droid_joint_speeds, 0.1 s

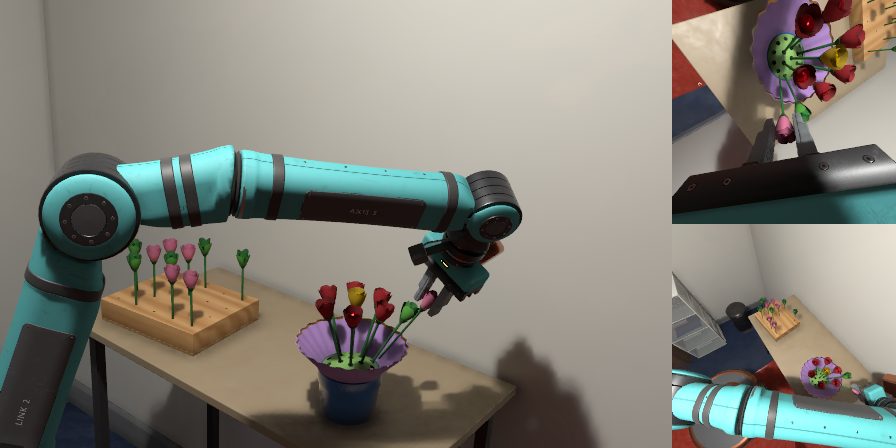R joints 56 13 82 26 94 -31, 537 -521 242, 27 38 -88, 35 81 46, 25. Base. Camera -539 -761 735, 88 34 -32, 38 -93 6

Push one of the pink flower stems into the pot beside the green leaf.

[-0.02, -0.05, 0.20, 0.00, -0.14, -0.05, 0.79, 0.000, 0.000, 0.00]
